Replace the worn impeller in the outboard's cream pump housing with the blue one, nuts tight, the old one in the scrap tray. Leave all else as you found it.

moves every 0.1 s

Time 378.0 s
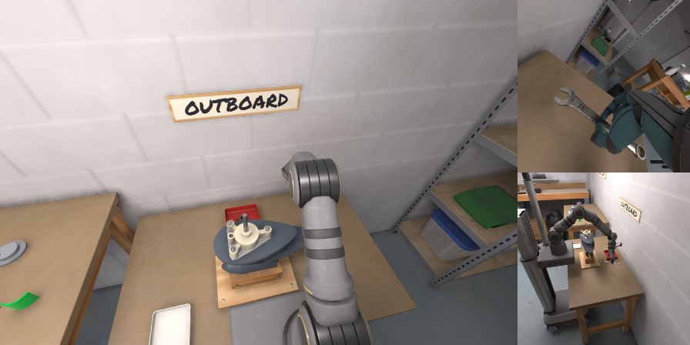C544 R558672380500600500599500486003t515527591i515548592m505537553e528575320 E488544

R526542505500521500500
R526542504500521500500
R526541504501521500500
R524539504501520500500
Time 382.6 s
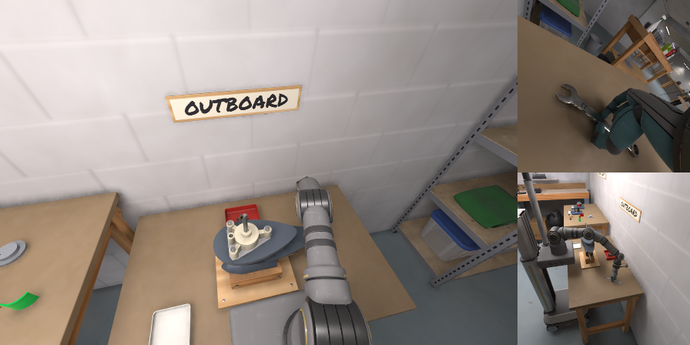C544 R573706382500600500584500446006t514526590i515551592m505537553e537612333 E488544

Rt499493501i499507499m500500502
Ri499508500m500500505
Rt500496501i499506500
Rm500500505
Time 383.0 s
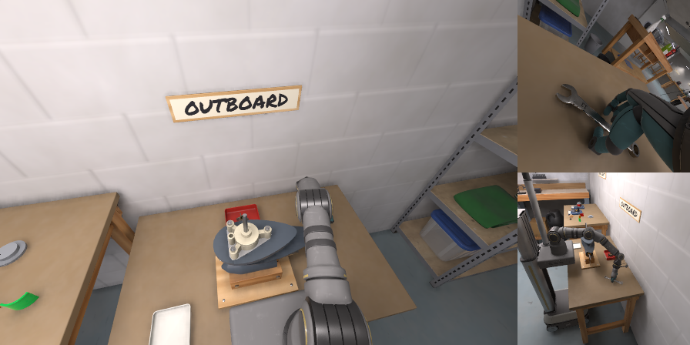C544 R573706382500600500584500446015t514520590i514559592m505537557e537612333 E488544

Rm500500504
Rm500499504
hold
R500499500
R500498500m500500501
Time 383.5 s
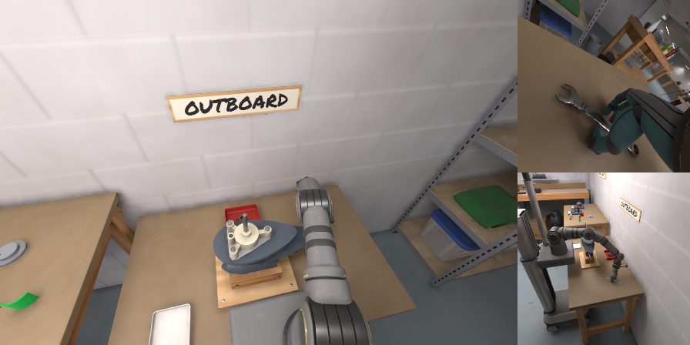C544 R573706382500600500584500446015t514520591i514559592m505536562e537611333 E488544

R500493500
R500488500
R500480500
R501472499500498500500
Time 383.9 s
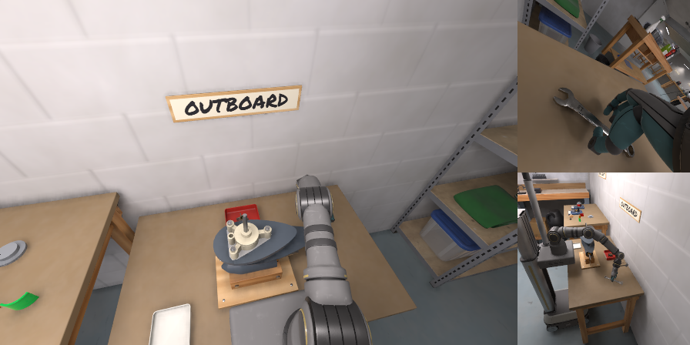C544 R573703382500600500584500446015t514520591i514559592m505536562e537608333 E488544

R503459498500492500500
R505447497500486500500
R508435496500478500500
R510428495500473500500
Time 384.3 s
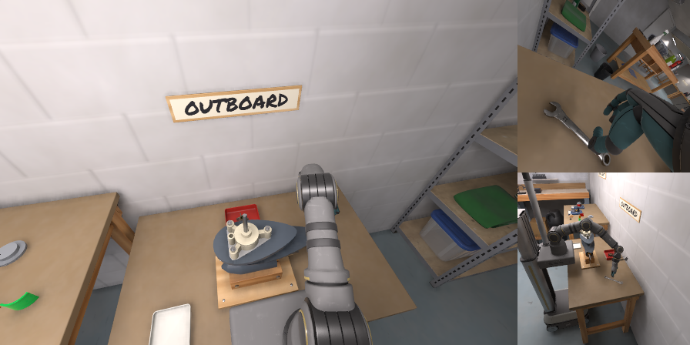C544 R574686382500600500591500459015t514520591i514559592m505536562e535592329 E488544

R511423494500469500500
R511422493500468499500e504437455
R512422493500467499500
R512422493499468500500
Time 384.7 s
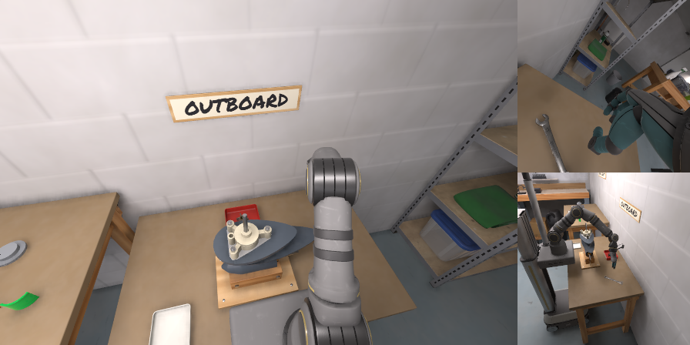C544 R578659380500600501600500496015t514520591i514559592m505536562e536569314 E488544

R512421494499468500500
R511422494499468500500
R508427496500467500500
R504433499500467500500
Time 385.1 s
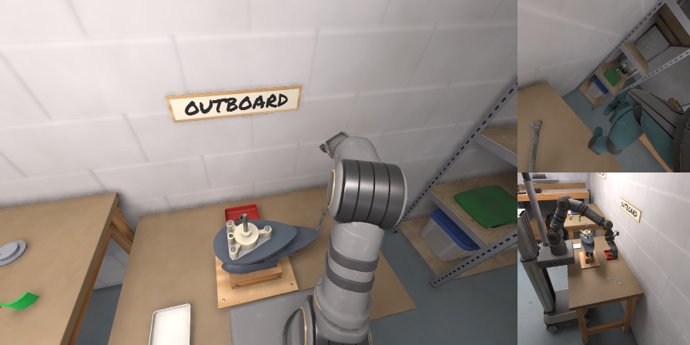C544 R582632378500600500594500534015t514520591i514559592m505536562e538556296 E488544

R498443503500468500500
R493451507500468499500
R490456509500467499500
R489460510500467500500
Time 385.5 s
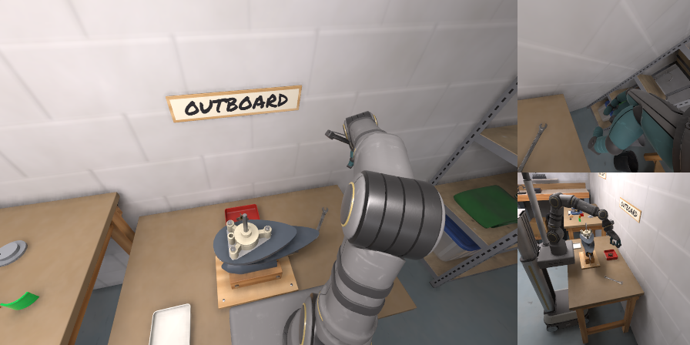C544 R580614379500600500574500568015t514520591i514559592m505536562e539552286 E488544

R490468511500467500500
R492480512500467500500
R495496513500467500500
R497510513500468500500
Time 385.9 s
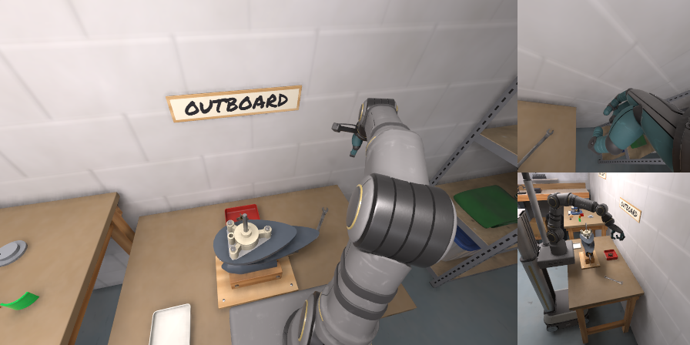C544 R577605383500600500542500591015t514520591i514559592m505536562e541552285 E488544

R499520513500468500500
R499528512500468500500
R499540508500469500500
R498554504500470500500
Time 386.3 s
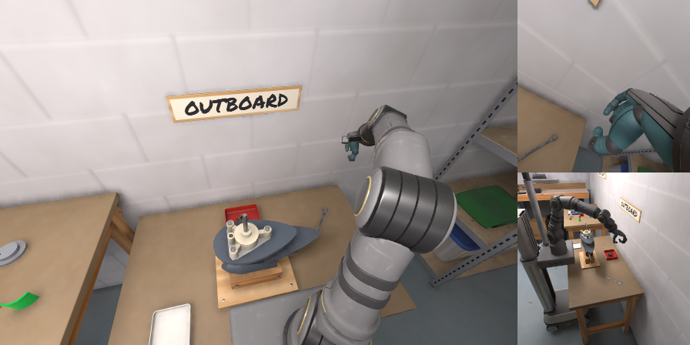C544 R576614387500600500505500600015t514520591i514559592m505536562e546555290 E488544

R497566500500471500500
R497573498500472500500
R497576496500472500500
R497577496501473500500
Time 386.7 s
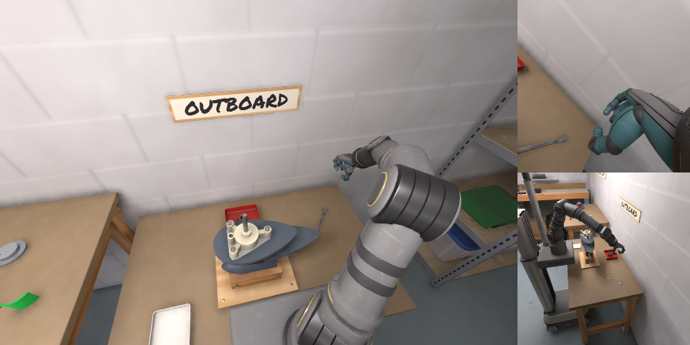C544 R575639387500600499471501596015t514520591i514559592m505536562e556561297 E488544

R497576496501473500500
R497576496501473500500
R497576496500472500500
R497577496500472500500
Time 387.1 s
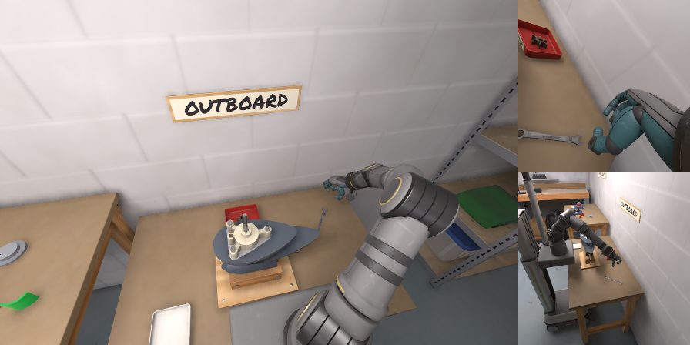C544 R574665385499600500442500581015t514520591i514559592m505536562e569574306 E488544

R496576496500473500500
R496571496500475500500
R497558497500479499500
R498542498500485499500
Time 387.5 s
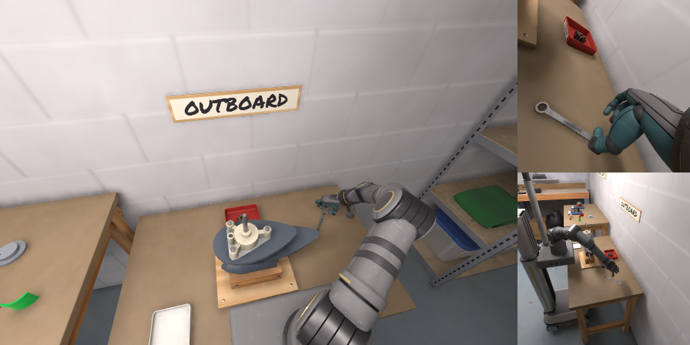C544 R573690384499600499420500560015t514520591i514559592m505536562e576594314 E488544

R499523499
hold
hold
hold
R499502500500498500500
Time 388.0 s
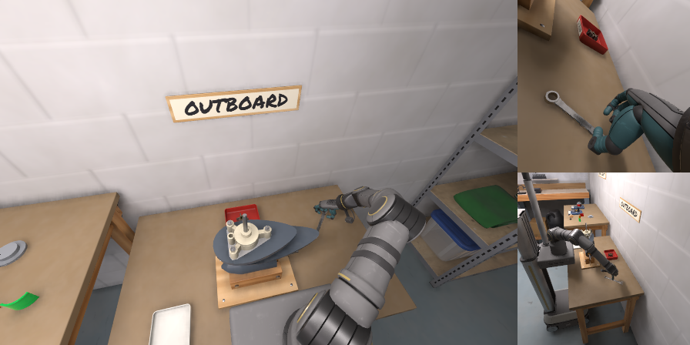C544 R573696384500600500416500554015t514520591i514559592m505536562e576599316 E488544

R499506500501497500500
R499512500501495500500
R499517500500494500500
R500519500500495500500
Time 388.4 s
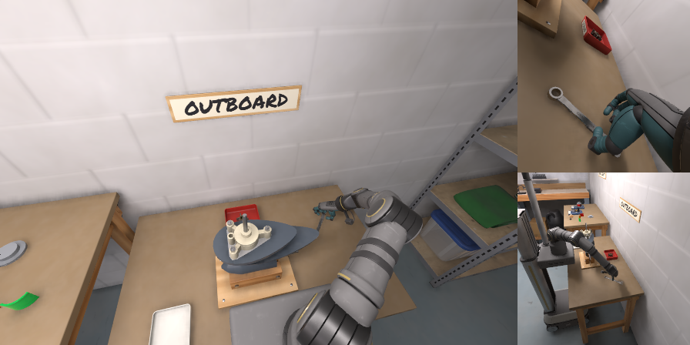C544 R573700384500600500413500550015t514520591i514559592m505536562e576603317 E488544

R499519500500497500500
R500515500
R500511500500499500500
R500507500
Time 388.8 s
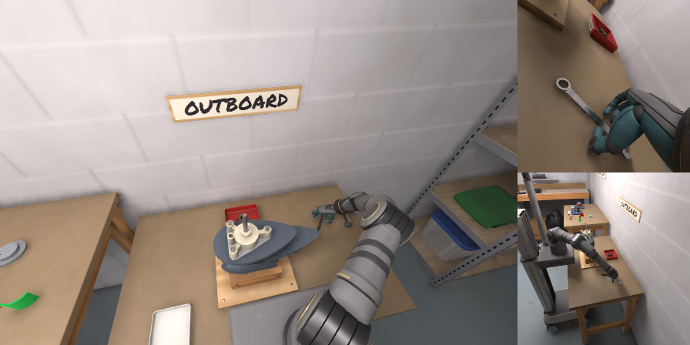C544 R573705384500600500412500547015t514520591i514559592m505536562e576608318 E488544

R500505500
hold
hold
hold
Rt500505500i500495500
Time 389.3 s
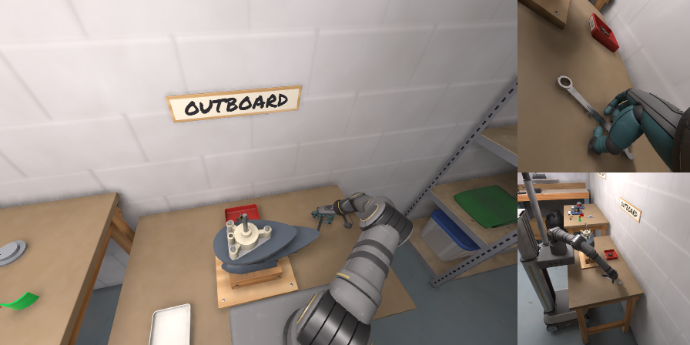C544 R572706384500600500412500547015t514520591i514559591m505536562e576609318 E488544

hold
hold
Ri501495501
hold
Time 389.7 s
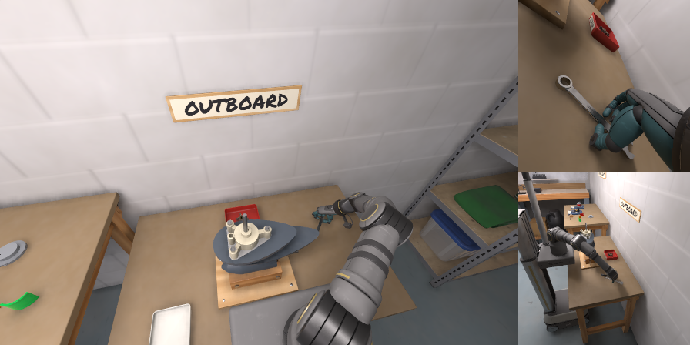C544 R573706384500600500412500547007t514525591i515553592m505536562e576609318 E488544

Rt501501500i501495500
Rt500502500i500495500
Rt500503500
Rt500499500i499500500
Rt500501499i500499499m500500499
Rt501503498i501496498m500500497
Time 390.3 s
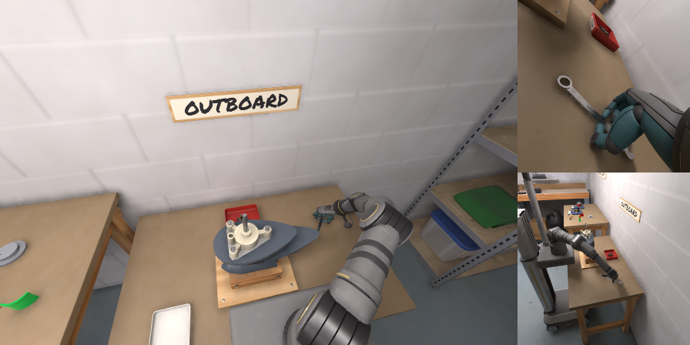C544 R573707384500600500412500547004t514526590i515549591m505536561e576609318 E488544

hold
Rt501504499i501495499m500500497
Rm500500497
Rt500504499
R500499500m500500497
